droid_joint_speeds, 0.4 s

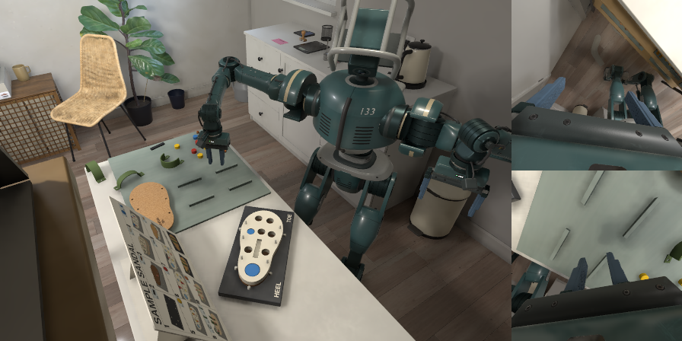R joints 62 99 -68 126 90 -83 4, 300 -417 104, 0 0 -100, 40 -92 0, 36. L joints 105 90 -72 135 114 -113 50, 258 343 252, 0 0 -100, 0 -100 0, 110. Torso joints 351. Base. Camera 1044 278 876, -64 -44 -63, -55 83 -2

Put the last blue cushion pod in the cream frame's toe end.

[0.03, 0.60, -0.33, -0.22, 0.15, 0.33, -0.84, 0.67, -0.01, 0.00, -0.01, 0.01, -0.01, 0.01, 0.00, 0.00, 0.003, 0.000, 0.000, 0.000]
